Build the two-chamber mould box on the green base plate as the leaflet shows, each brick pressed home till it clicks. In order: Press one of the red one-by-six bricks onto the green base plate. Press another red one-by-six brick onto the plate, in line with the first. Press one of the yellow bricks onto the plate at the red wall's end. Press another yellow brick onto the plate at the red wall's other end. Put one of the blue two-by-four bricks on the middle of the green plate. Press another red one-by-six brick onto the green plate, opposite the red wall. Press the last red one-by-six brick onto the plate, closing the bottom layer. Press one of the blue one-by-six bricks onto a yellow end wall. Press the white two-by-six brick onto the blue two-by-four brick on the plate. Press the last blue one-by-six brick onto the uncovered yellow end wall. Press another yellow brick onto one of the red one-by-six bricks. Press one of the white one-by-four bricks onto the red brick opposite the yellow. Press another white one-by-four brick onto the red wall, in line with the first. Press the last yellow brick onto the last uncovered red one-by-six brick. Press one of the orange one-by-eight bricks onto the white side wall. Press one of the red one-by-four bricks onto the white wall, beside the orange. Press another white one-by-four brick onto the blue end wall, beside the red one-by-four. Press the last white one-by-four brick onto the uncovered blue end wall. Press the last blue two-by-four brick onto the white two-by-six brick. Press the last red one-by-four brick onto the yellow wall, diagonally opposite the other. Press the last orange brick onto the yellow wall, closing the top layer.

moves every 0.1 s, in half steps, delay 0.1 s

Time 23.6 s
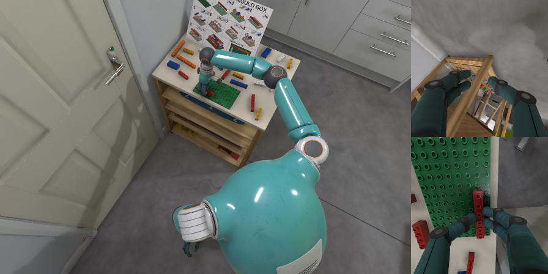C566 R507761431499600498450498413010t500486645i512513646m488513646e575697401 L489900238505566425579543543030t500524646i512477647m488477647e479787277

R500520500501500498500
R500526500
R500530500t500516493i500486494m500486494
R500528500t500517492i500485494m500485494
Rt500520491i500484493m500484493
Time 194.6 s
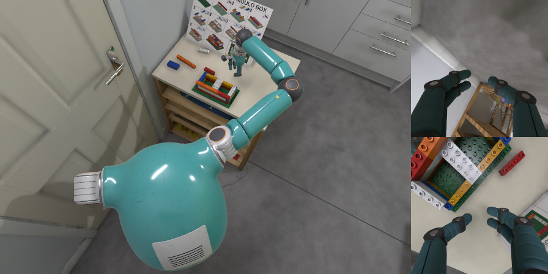C566 R543746448497600509472491596026t500478645i512521646m488521647e584687379 L396900268492566426586543529030t500524646i512477647m488477647e395787307

B507500511
B518501528
B527502544
B532503552
B531502549
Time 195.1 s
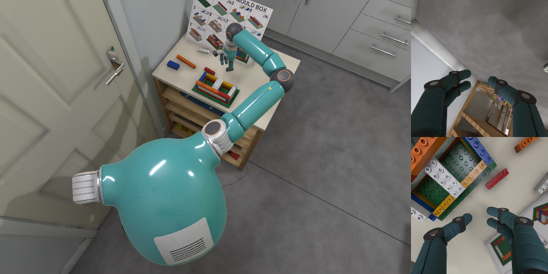C566 R525746462496600508463491592026t500478645i512521646m488521647e569687401 L395900269499566425582543537030t500524646i512477647m488477647e389787307

B523501536
B510501517
hold
hold
hold
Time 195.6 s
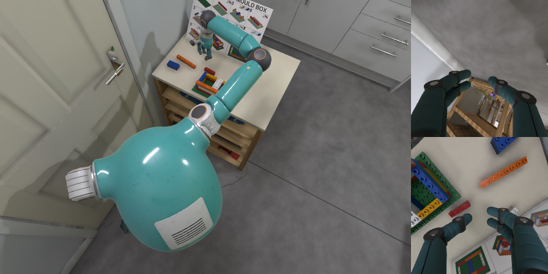C566 R507745473496600508455491589026t500478645i512521647m488521647e559687413 L394900269505566425579543544030t500524646i512477647m488477647e386787307

hold
hold
hold
R500502509500504500500
R499506520500512500500
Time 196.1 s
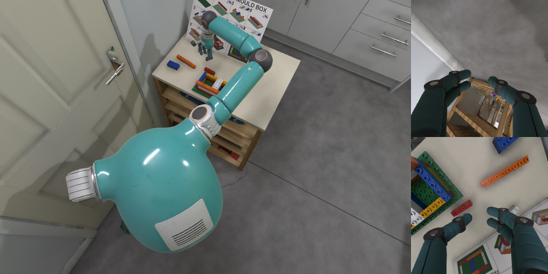C566 R507746473495600508456491589026t500478645i512521647m488521647e559688413 L394900269505566425579543544030t500524646i512477647m488477647e386787307

R496510529502520501500
R496514538502530501500
R496516547502544501500
R495518554503554499500
R493520557503556499500
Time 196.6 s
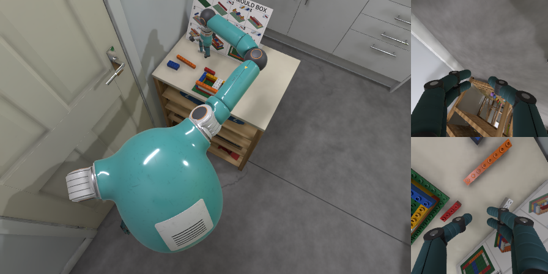C566 R506749483498599511483489598026t500478645i512521647m488521647e552692420 L394900269505566425579543544030t500524646i512477647m488477647e386787307

R494520555504556500500
R495520549504548500500
R495518540503536499500
R496516529501522498500
R499514520501512498500
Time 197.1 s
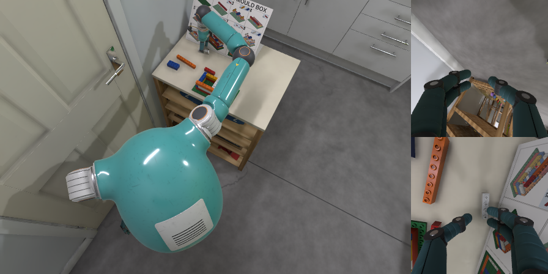C566 R505754496503599513525487596026t500478645i512521647m488521647e542698427 L394900269505566425579543544030t500524646i512477647m488477647e386787307

R500512509
R499510502502502501500
R500506500
hold
hold
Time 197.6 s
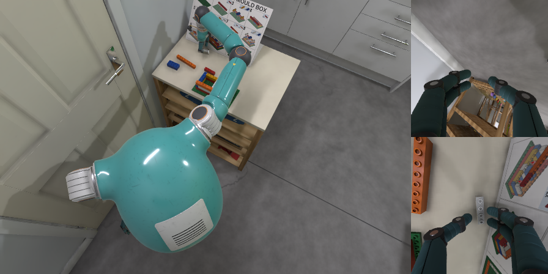C566 R505757498504599513529486595026t500478645i512521647m488521647e542699427 L394900269505566425579543544030t500524646i512477647m488477647e386787307

R500500500
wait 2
R495506504493498501500
R495512506485498503500
R495522504
R499528502t500503500i500496500m500496500
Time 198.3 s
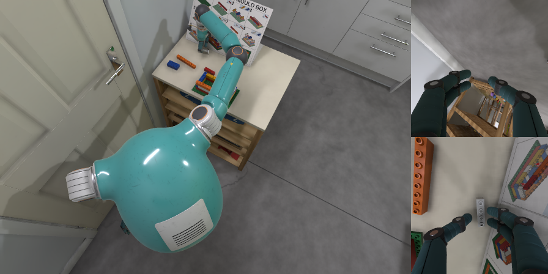C566 R504758499502600507529493596026t500478645i512521647m488521647e538700429 L394900269505566425579543544030t500524646i512477647m488477647e386787307

R500524500t500504500i500495500m500495500
R499516502m500495500
R500508500t500504501i500495500m500495500
Rt500504501i500495500m500495500
R500500500t500504500
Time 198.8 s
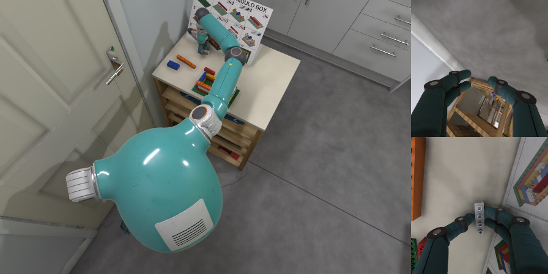C566 R504763499502600507528493596015t500483646i512515647m488515647e537702429 L394900269505566425579543544030t500524646i512477647m488477647e386787307

R500498500t500506497i500496498m500495498
R500488500500498500500t500515493i500489495m500488495
R499474497500494500500t500521489i500484492m500483492e499482502
R500458491500486500500t500520490i500485493m500484493
R500446482500478500500t500521490i500484494m500483493
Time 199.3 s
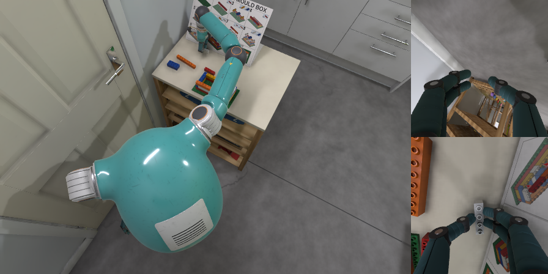C566 R504758498502600507523493597010t500486644i512513646m488513646e538699429 L394900269505566425579543544030t500524646i512477647m488477647e387787307

R499442463500464500500t500522489i500483493m500482492
R499446445500452500500t500523488i500482492m500481491
R498458429500446500500
R498472420498442499500t500522489m500482492
R497484418498440499500
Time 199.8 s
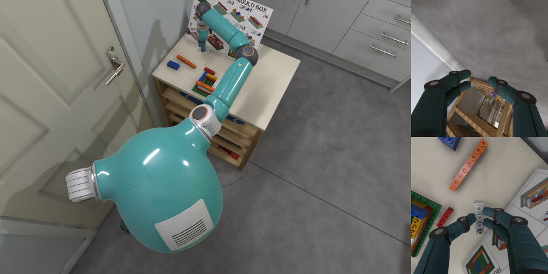C566 R503745483499600507480493598010t500486644i512513646m488513646e550692421 L394900269505566425579543544030t500524646i512477647m488477647e387787307

R497490418500438500500
R497492418499438502500
R498494416497440501500
R496496415498444499500
R495496417500448500500
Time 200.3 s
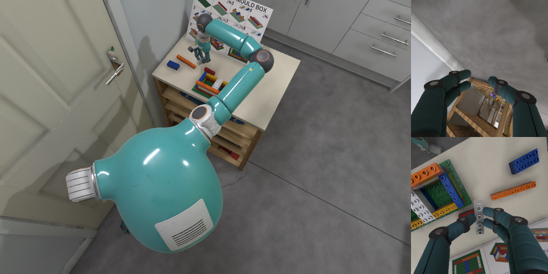C566 R502744460496600505430493571010t500486644i512513646m488513646e562685409 L394900269505566425579543544030t500524646i512477647m488477647e387787307

R497498427500458500500
R500500439498468499500
R499502454497480501500
R499504470499488502500
R498508486
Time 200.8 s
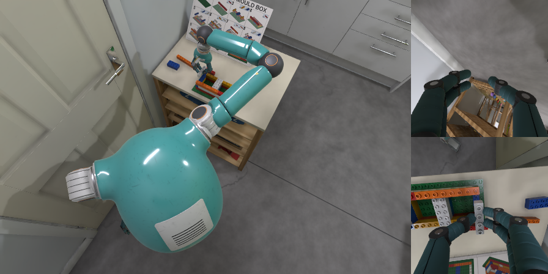C566 R502744445495600504414493550010t500486644i512513646m488513646e567680401 L394900269505566425579543544030t500524646i512477647m488477647e387787307

R500510496
R500508500498500499500
hold
R499502502
hold
